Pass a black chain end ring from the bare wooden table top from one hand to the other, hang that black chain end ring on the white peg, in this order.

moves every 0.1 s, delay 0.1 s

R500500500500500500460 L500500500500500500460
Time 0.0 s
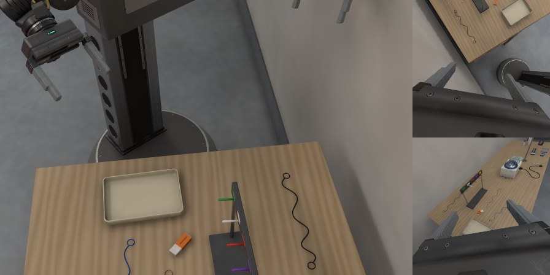C549 R439680437560550438433490427110e336647486 L567688508479590462420507559110e573625601

R500501500500500500460 L498504496500498500460
R499504499501500500460 L495511490500496500460
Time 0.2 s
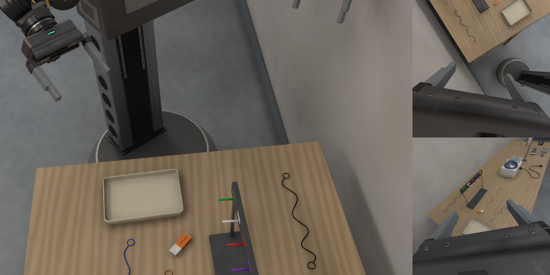C549 R439680437560550438433490427105e336647486 L567688508480590462420507559102e573625601

R498509498501500500460 L490522481500492501460
R497512497502500500460 L486533472501488502460
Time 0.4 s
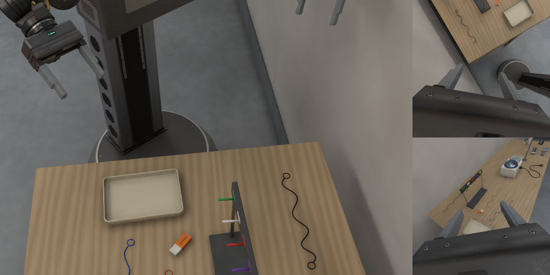C549 R439681437560550438433490427076e336647485 L566691506481590461418507556073e573625600

R496517496502500500460 L484540466501485502465
R495520494503500500460 L485543465500485501500
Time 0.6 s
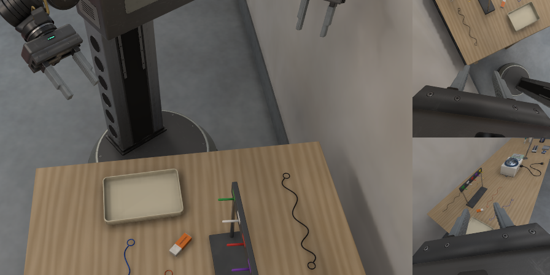C549 R438684437560551439433491426047e336650484 L563698500483590460413505548044e574628594

R494524494503500500472 L487545466500486501500
R493525495504500499500 L489546467500487501500
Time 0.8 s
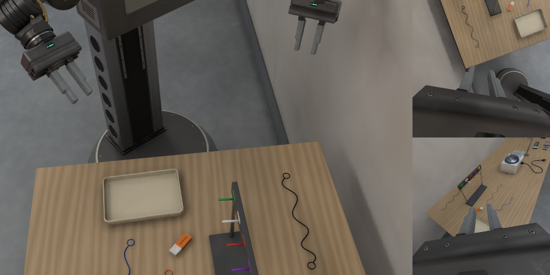C549 R437688435560552440433493426018e335654483 L560707492487590459408504539031e574632586

R493526495504501499500 L492547467500488501500
R493526494504501500500 L494548468499489501500e493528462
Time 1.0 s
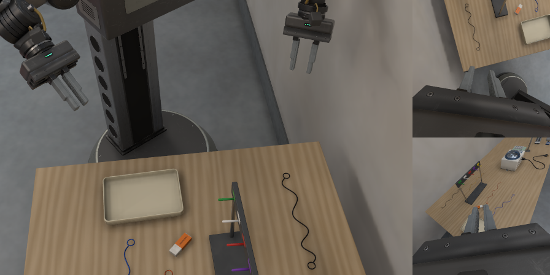C549 R436693434561553441433495426012e333661480 L558717486489590458405503531031e574637578

R493525494503501500500e500540489 L496547470499490501500
R495522495503500500500e499531494 L497542474500491500500
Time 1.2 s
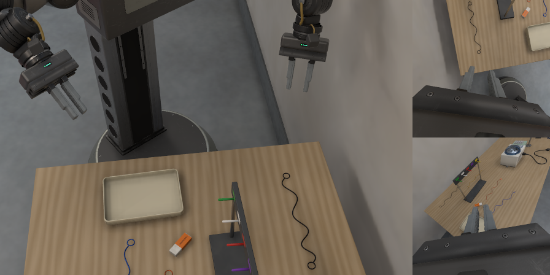C549 R435699433560555442432497426012e333669478 L557726479492590457403502524031e572643570

R496520496503499500500e495509505 L497538476500492500500
R494522496503500500500 L497540475499492500500
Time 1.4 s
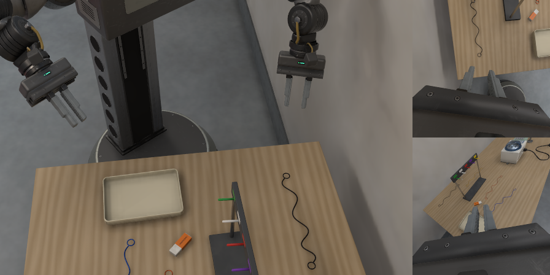C549 R434703432561556444433499426012e333676476 L556735474494590457402502518031e571649564

R493524496503501500500 L497546473499491501500
R493524495504500500500 L497550472500491501500
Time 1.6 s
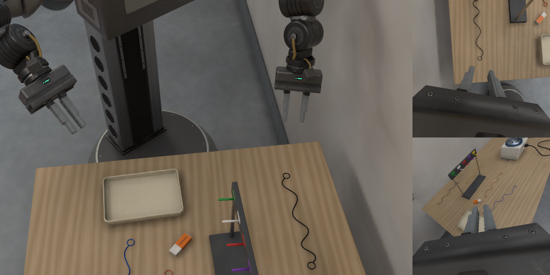C549 R433708431561557445432500426012e331675479 L555743469496590457401502512031e569655558

R494523495504500500500 L498552472500491501500
R494520495503500500500 L498553476500493500500
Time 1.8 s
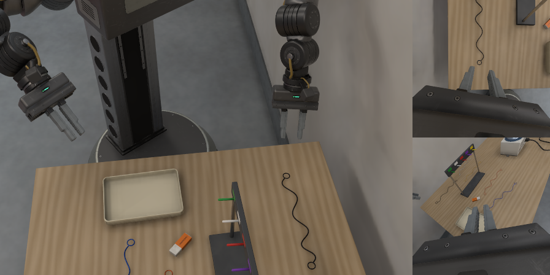C549 R431712430561559446432502426012e329673481 L555753463498590457400500506031e566663551

R496517497502500500500 L499550481500494500500
R497511498 L501541487499495500500
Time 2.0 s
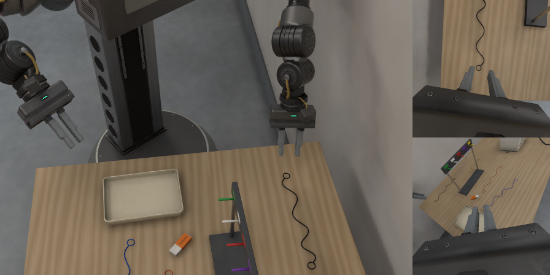C549 R430716429560560447432504426012e329672482 L554764458500590457400500501031e562672546

R498508499501500500500 L502530492
L502517496
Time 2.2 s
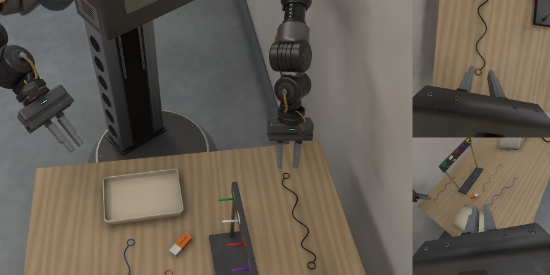C549 R430719428560560448432504426012e328672483 L554772456501590457400500498031e559680542

hold
R500500501 L500501499
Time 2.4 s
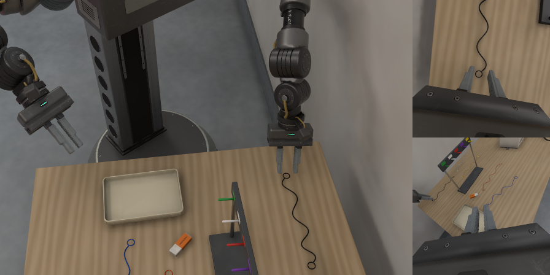C549 R430719428560561448432505427012e328672483 L555775455501590457400500498031e558684541

L500499500500499500500
hold
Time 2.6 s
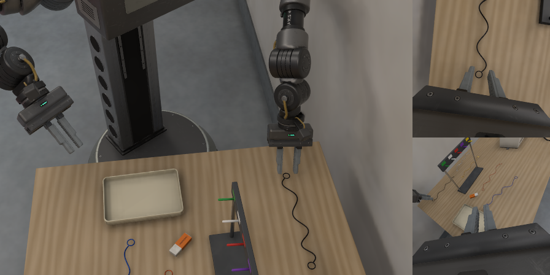C549 R430719428560560448432505427012e328672483 L554775455501590457400500498031e558684541

R500500500
hold
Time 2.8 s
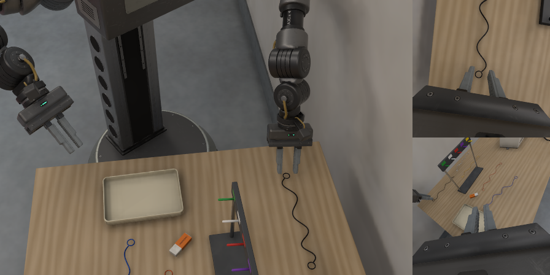C549 R430720428560561448432505426012e328672483 L554775455501590457400500497031e558684541

L501504501
L501512501500501500500
L501517501
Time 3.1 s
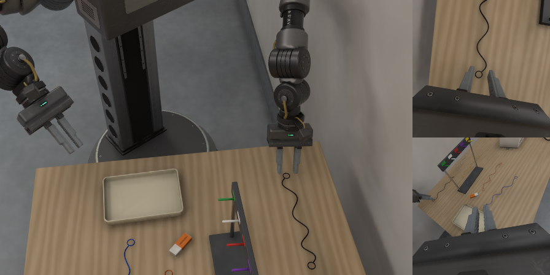C549 R429720428560561448432505427012e328672483 L555775455501590457400500497031e558684541

L501516500
L501510500500500499500e500512498
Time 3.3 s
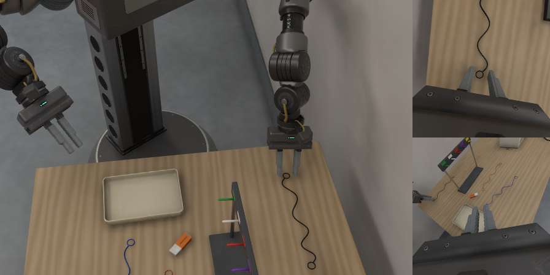C549 R429720428560560448432505427012e328672483 L555779455501590457400500498031e557687541

L500505500
hold
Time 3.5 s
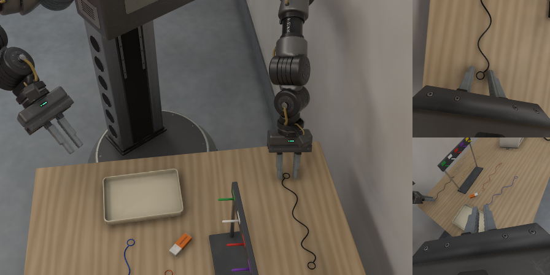C549 R430720428560561448432505427012e328672483 L555781455501590457400500498031e557689541

hold
hold
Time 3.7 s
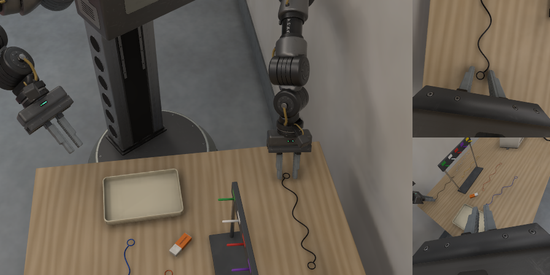C549 R429719428560560448432505426012e328672483 L555781455502590457400501498031e557690541

L500501500501500500497
hold
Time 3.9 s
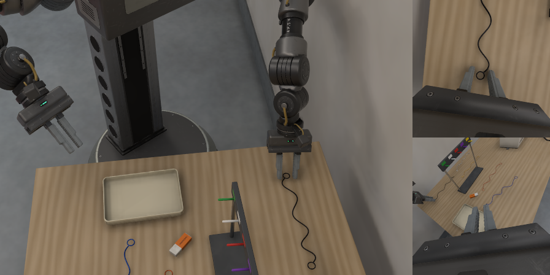C549 R429719428560560448432505426012e328672483 L555781455502590457400501498031e557690541

L501501500500500500497
hold
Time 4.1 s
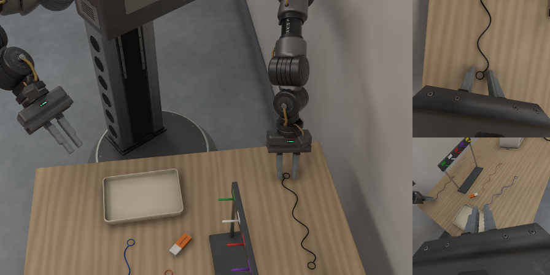C549 R429720428560560448432505427012e328672483 L555781455501590457400500498026e557690541

L501501500500500500497
hold
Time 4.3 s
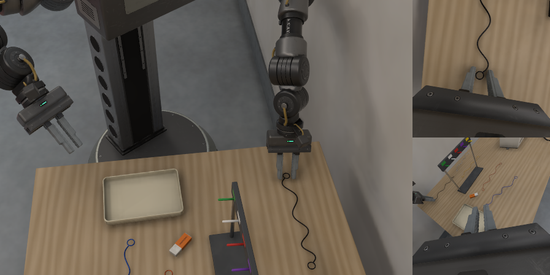C549 R429719428561560448432505427012e328672483 L555781455501590457400500498023e557690541

L501501500500500500497
hold
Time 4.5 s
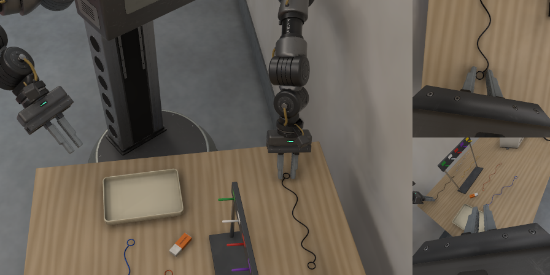C549 R429719428560560448432505427012e328672483 L555781455501590457400500498020e557690541

L501501500500500500497
hold
